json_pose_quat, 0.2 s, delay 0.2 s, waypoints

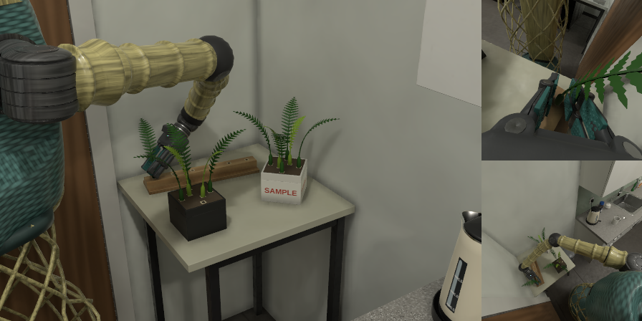R 623 167 70, -79 9 -60, 14 99 -3, 22. Base. Camera -433 -1130 893, 68 59 -44, 64 -76 -3
{"arm": {"position": [0.623, 0.167, 0.070], "rotation": [0.447, -0.070, -0.892, -0.017], "gripper": 0.022}, "base": [0.000, 0.000, 0.000]}

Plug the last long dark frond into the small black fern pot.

{"arm": {"position": [0.624, 0.168, 0.071], "rotation": [0.445, -0.077, -0.892, -0.014], "gripper": 0.000}}
